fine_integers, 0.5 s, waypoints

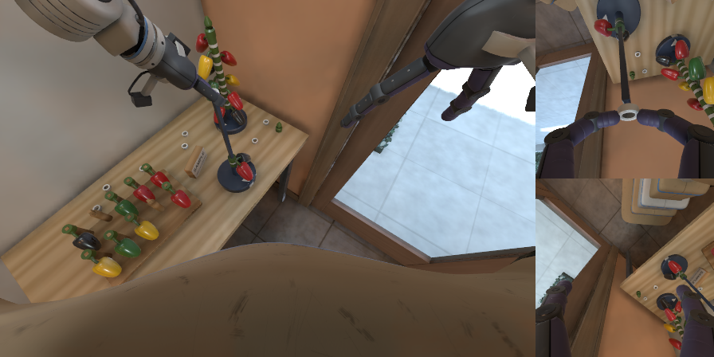R 267 -201 1235, 15 0 -99, -3 100 0, 126, tips 0 -75 146, 0 74 147. L 429 87 1149, 37 -39 -84, 77 64 4, 18, tips 0 21 130, 0 -13 131. Base. Camera 80 -4 1436, 45 -3 -89, -6 -100 0
26731,-20085,123483,-511,29872,23,12610,0,-7464,14601,0,7380,14667,42919,8731,114933,11150,23453,-2724,1774,0,2148,13025,0,-1286,13072,0,0,0

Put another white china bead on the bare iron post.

26730,-20106,123482,-515,29871,23,12610,0,-7436,14613,0,7361,14675,42775,8721,113691,11220,23641,-2383,273,0,889,12364,0,614,11859,-1,3,1
